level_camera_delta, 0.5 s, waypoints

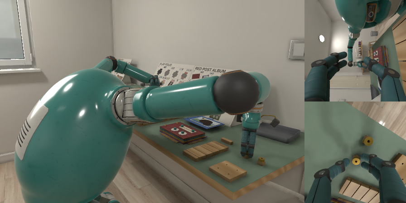R 338 350 713, 0 100 2, -45 2 -89, 26, tips 0 -22 146, 12 21 146, -12 21 146. L 17 204 1164, 1 -3 -100, 9 100 -3, 39, tips 0 29 146, 12 -28 146, -12 -28 147. Base. Camera 378, 0 24 97, 100 0 0

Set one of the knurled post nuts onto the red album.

R500500500500500500487t500508500i500493501m500494501 L500500500500500500499t500500500i500500501m500500500 B500500500
